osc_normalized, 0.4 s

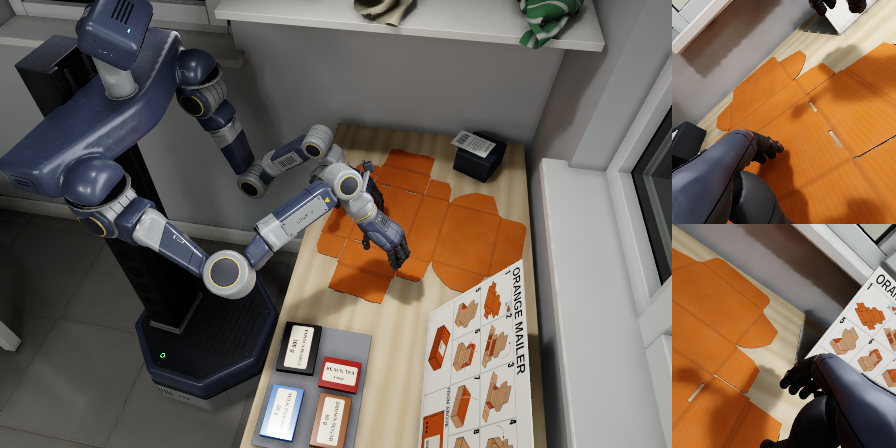R 637 -17 923, -8 1 -100, 99 -7 -8, 62, tips 15 9 124, 21 85 126, 4 85 125, -12 86 122, -28 90 109. L 523 171 835, 0 0 -100, -100 0 0, 96, tips 15 12 123, 21 -106 124, 4 -106 125, -13 -107 122, -28 -104 102. Base. Camera 758 -731 1872, -20 61 -76, 95 30 -1

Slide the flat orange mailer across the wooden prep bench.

[0.010, -0.002, -0.126, 0.000, 0.000, 0.000, -0.29, 0.000, 0.000, 0.000, 0.000, 0.000, 0.000, 0.000, 0.000, 0.000, 0.000, 0.000, 0.000, 0.000, 0.000, 0.000, 0.186, 0.307, 0.061, -0.001, 0.025, -0.019, -0.97, 0.001, -0.050, 0.011, 0.000, 0.022, 0.006, 0.000, 0.016, 0.000, 0.000, 0.033, 0.000, 0.000, 0.022, 0.013, 0.000, 0.000, 0.000]
